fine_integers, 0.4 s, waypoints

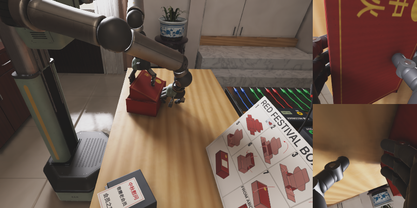R 613 -87 36, -12 54 -83, -95 19 26, 46, tips 0 -32 145, 23 30 147, 0 31 147, -23 31 146. L 465 -55 116, 10 -2 -100, 98 -20 10, 81, tips 0 49 145, 23 -49 146, 0 -50 146, -23 -50 147. Base. Camera 517 -899 586, 2 81 -58, 100 0 3
61348,-8661,3626,-16975,22218,7649,4587,0,-3225,14461,2303,3027,14694,0,3132,14683,-2303,3077,14634,46546,-5526,11582,23718,19380,967,8121,0,4932,14453,2303,-4885,14629,0,-4960,14630,-2303,-5020,14708,0,0,0

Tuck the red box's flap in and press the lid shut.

61333,-8633,3600,-16960,22215,7646,4638,0,-3258,14464,2303,3287,14622,0,3158,14684,-2303,3038,14633,44189,-5037,9960,24520,20034,-310,7590,0,4329,14535,2303,-4584,14690,0,-4740,14696,-2303,-4883,14706,4,0,0
